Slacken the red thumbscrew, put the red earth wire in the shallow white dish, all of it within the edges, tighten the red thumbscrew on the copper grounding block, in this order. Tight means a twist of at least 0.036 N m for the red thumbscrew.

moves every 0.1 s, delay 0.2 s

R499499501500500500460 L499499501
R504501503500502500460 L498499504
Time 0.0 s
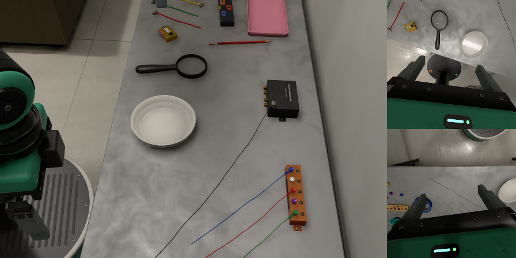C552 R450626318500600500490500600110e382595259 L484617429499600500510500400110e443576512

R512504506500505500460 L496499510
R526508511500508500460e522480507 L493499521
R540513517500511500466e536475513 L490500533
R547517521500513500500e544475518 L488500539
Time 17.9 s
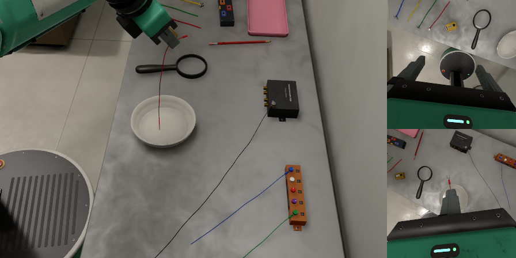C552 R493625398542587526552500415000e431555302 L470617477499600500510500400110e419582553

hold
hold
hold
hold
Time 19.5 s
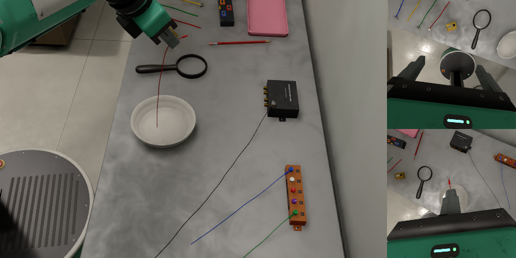C552 R493625398542587526552500415000e431555302 L470617477499600500510500400110e419582553

R501507500
R504515501
R511522504
R518526506500499500500
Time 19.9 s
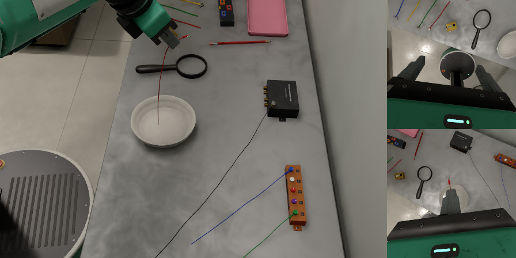C552 R493626398542587526552500415000e431555302 L470617477499600500510500400110e419582553

R525524509500496500500e520512517
R527519512500493500500e520513518
R519518517500485499500
R508519521500476499500
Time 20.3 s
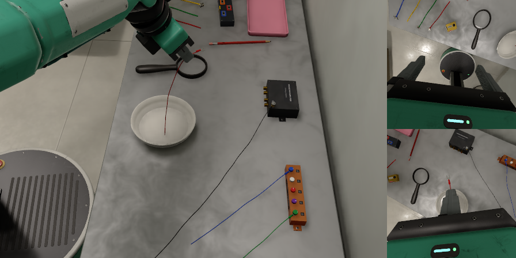C552 R501637401541587527554500416000e438560307 L470617477499600500510500400110e419582553

R497518524501470499500
R490515525501466500500
R484515523500465500500
R480515521501465499500
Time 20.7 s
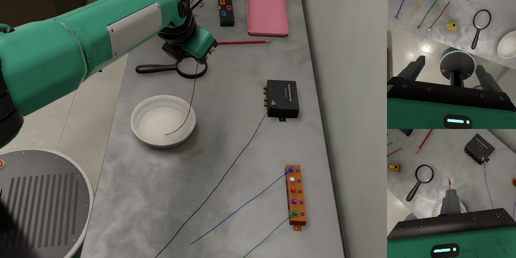C552 R506645410531587539578500438000e445570310 L470617477499600500510500400110e418582553

R477516517501464499500
R475516513500464500500
R473516509500464500500
R472515505501463500500e509524511
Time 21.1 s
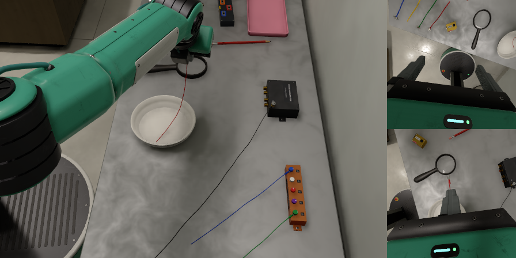C552 R499653419507587549599500487000e451584312 L470617477499600500510500400110e418582553

R472515500501463500500
R471515497500463500500
R473515492500462500500
R475514488500460500500
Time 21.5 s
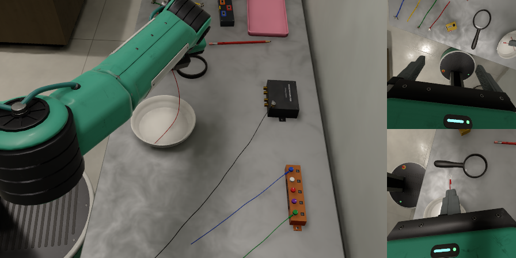C552 R487660422479587546591500541000e454595315 L470617477499600500510500400110e418582553

R480514483500459500500e507512516
R485513479500458500500e507507518
R492513478500456500500e508507522 Le500498499
R498514478500454500500e509508525
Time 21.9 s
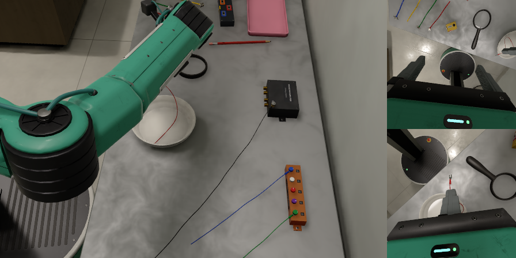C552 R476667417457587526553500585000e457601321 L470617477499600500510500400110e418582553

R503515481500453500500e509505528
R505518484500454499500e509505530
R507521489500455499500
R507522492499458500500
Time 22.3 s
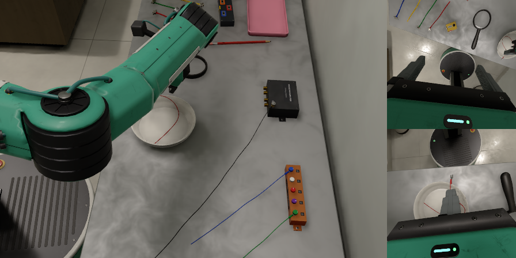C552 R475673408450586494487499599000e460604330 L470617477499600500510500400110e418581553

R506519494499468500500
R504515496500480499500
R502508498500490499500
hold
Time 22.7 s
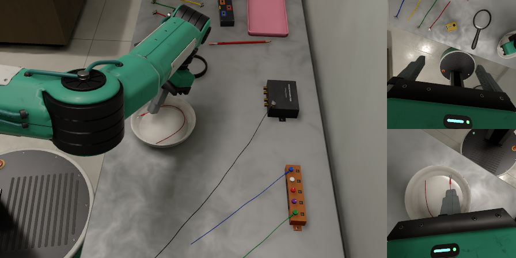C552 R478682404462586467434500575000e462607340 L470617478499600500510500400110e418581553

hold
hold
R499500499501500500520
hold
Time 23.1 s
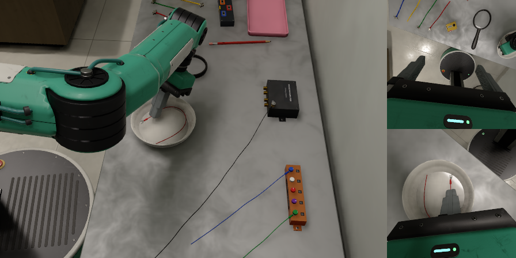C552 R479684404465586463427500569000e463608342 L470617478499600500510500400110e418581553

hold
hold
hold
hold
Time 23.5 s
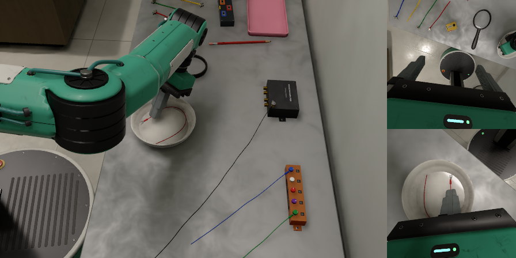C552 R479685404465587464427499568007e463608341 L470617478499600500510500400110e418581553

R499498499
R499496499
R499493500500500499506
R499487500
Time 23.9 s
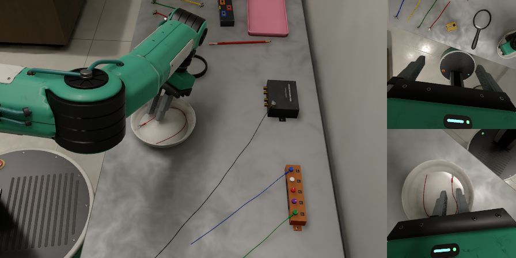C552 R479685404465587464427499569020e463608341 L470617478499600500510500400110e418581553

R500480499
R502472497
R504469495e499481497
R503479496e500488500
